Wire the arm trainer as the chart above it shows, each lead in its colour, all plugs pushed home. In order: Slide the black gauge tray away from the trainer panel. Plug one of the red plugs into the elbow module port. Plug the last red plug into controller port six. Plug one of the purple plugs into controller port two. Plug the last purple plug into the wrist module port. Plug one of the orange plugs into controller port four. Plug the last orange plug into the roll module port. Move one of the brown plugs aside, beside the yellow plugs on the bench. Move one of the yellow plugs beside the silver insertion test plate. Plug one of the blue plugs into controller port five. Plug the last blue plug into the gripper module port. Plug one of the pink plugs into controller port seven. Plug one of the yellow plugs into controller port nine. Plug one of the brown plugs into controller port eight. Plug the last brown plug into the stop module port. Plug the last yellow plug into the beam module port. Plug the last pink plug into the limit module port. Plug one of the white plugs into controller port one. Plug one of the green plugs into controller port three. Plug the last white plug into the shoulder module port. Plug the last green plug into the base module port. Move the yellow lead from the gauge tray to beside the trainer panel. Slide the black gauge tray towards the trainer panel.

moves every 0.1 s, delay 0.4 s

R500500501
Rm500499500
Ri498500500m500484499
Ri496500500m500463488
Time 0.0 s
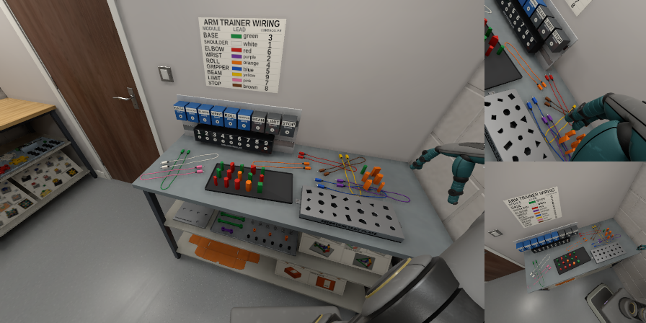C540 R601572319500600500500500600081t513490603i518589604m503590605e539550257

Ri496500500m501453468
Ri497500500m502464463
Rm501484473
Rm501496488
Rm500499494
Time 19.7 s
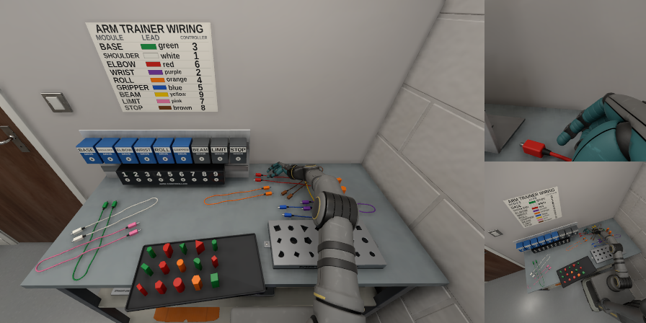C540 R533658417421562506509501600013t512521604i513557605m505537563e556598318

R472511492
R472514491
R478516493
R486515496
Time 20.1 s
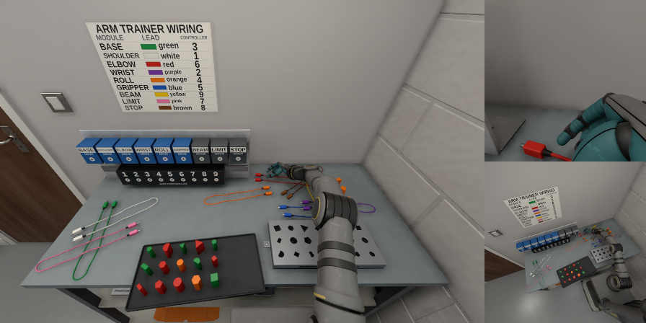C540 R532658417421561507509500600013t512521604i513557605m505537563e555597318

R494511498
hold
hold
hold
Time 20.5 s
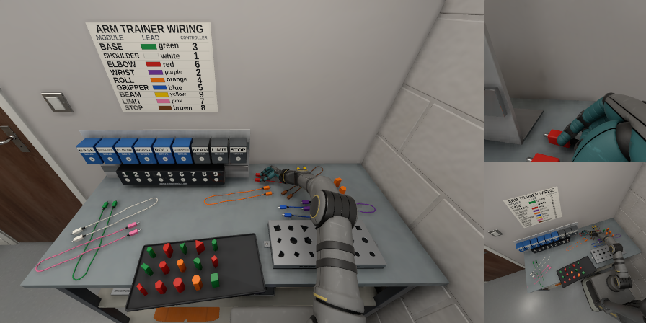C540 R524662415421561507509500600013t512521604i513557605m505537563e554596318

hold
Rt500503500i500498500
Rt500505500i500496500
hold
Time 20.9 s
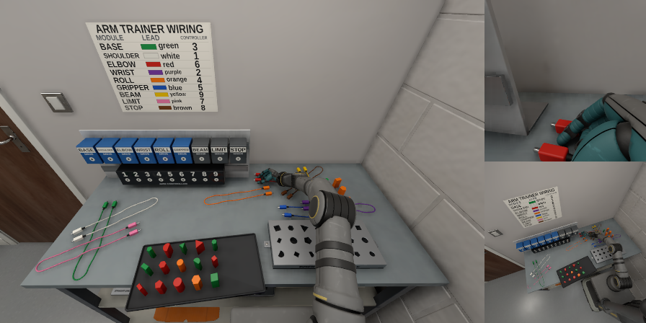C540 R522665415421561507509500600013t513521604i513557605m505537563e554597319

Rt499504500i500495500
R500500500t499504500i500495500
Rt499504500i500495500
Rt499505500i500495500
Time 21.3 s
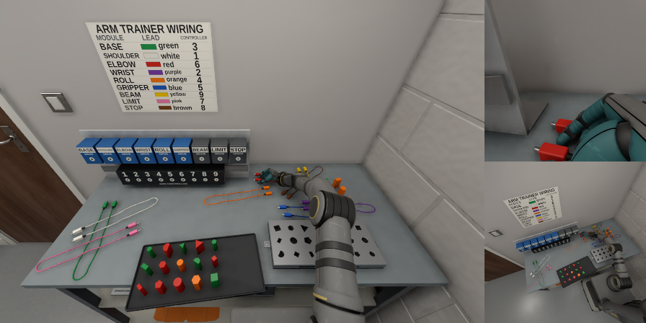C540 R522665415421561507509500600009t514524605i513555605m505536562e554597319

Rt499502499i500497499
Rt500507497i501492497m500500498
Rt500512495i502488495m500500497
Rt500510497i501491497
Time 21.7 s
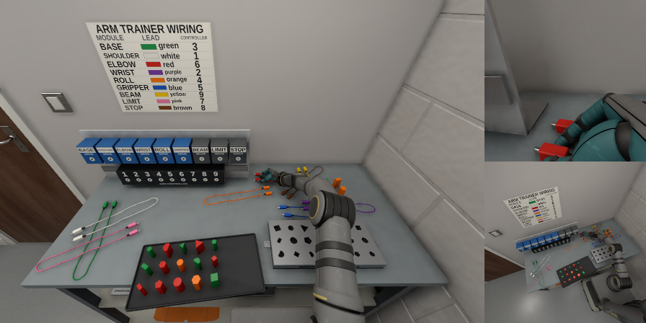C540 R522665415421561507509500600003t513528605i513551606m505536562e554597319

Rt500506499i501496499m500500497
hold
Rm500500497
hold
hold
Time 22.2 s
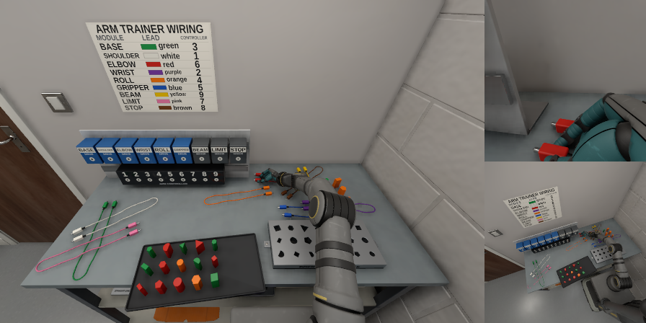C540 R522665415421561507509500600002t514528604i513549605m505537560e554597319

Ri500494498m500500498
hold
R499500500
hold
